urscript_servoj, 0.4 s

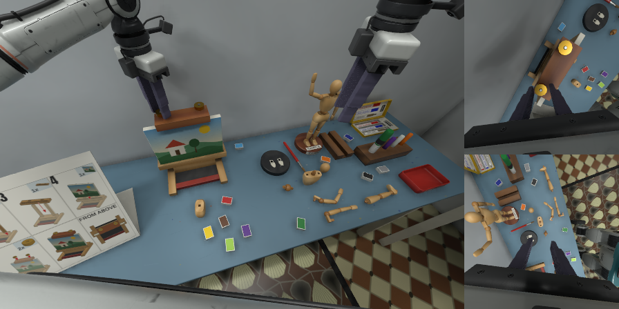R joints 103 37 -85 81 98 -104 142, 521 -223 349, 0 0 -100, -99 12 0, 47. L joints 91 37 -79 72 87 -101 4, 562 261 280, 0 0 -100, -51 -86 0, 41. Torso joints 389. Base. Camera 146 7 613, 63 6 -78, 9 -100 0
servoj([1.7919, 0.6490, -1.4834, 1.4061, 1.7124, -1.8201, 2.4767]) # right
rq_move(161) # right
servoj([1.5869, 0.6484, -1.3800, 1.2561, 1.5235, -1.7644, 0.0651]) # left
rq_move(173) # left
set_torso([0.389])
set_base([0.000, 0.000, 0.0000])

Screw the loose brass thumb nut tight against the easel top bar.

servoj([1.7943, 0.6479, -1.4825, 1.4037, 1.7137, -1.8231, 2.4763]) # right
servoj([1.5864, 0.6526, -1.3741, 1.2671, 1.5187, -1.7681, 0.9417]) # left
set_torso([0.388])
set_base([0.000, 0.000, 0.0001])
